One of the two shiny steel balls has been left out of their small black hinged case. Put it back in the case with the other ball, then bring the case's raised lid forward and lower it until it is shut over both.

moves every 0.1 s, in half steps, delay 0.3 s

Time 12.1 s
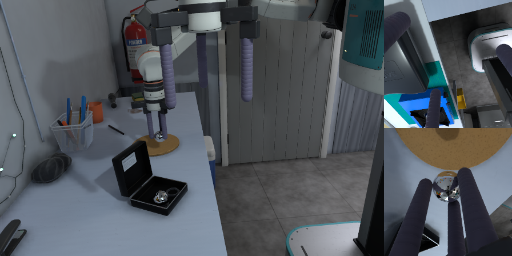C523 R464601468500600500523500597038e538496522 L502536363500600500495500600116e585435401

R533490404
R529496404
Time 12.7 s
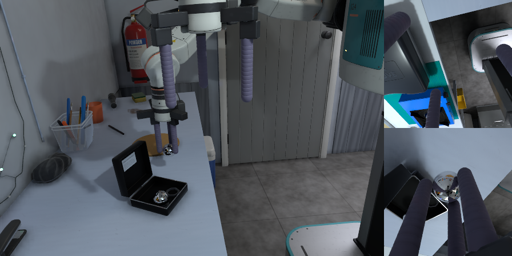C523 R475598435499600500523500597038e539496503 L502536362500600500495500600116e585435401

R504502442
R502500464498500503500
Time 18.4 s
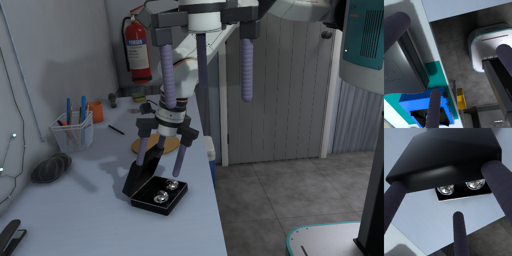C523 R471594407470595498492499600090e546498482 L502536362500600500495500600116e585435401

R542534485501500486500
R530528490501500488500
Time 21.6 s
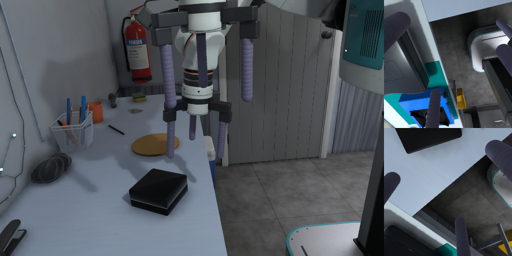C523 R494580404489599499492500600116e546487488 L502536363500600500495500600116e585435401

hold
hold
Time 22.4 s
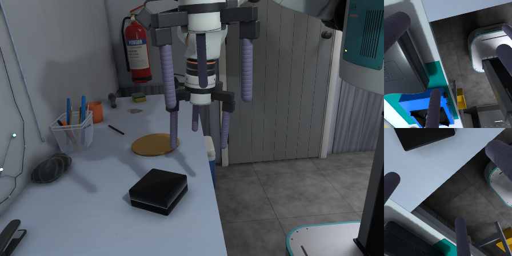C523 R496577406490599500492499600116e547484490 L502536363500600500495500600116e585435401

hold
hold
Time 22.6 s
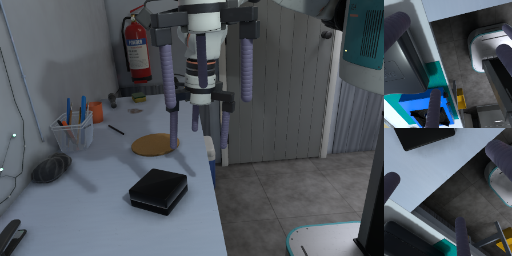C523 R496577406490599500492499600116e547484490 L502536362500600500495500600116e585435401

done
